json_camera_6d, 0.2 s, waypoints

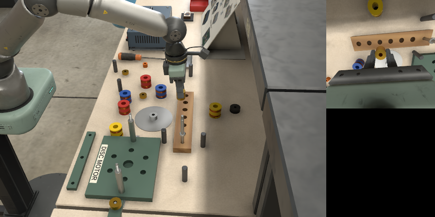R 59 -56 1136, 13 77 63, -9 64 -76, 27. Camera 782, -4 -77 -64
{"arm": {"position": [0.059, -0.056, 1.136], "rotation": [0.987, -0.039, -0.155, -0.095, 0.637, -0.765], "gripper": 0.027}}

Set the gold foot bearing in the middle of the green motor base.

{"arm": {"position": [0.047, -0.026, 1.097], "rotation": [0.987, -0.039, -0.156, -0.096, 0.637, -0.765], "gripper": 0.000}}
